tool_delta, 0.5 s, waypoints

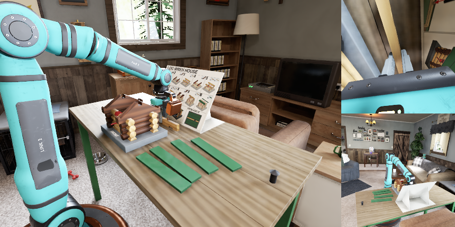R -50 383 886, 0 100 0, 76 0 65, 17. Camera 405, -1 37 93, 100 2 0

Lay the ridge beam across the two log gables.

R499500500500500500492
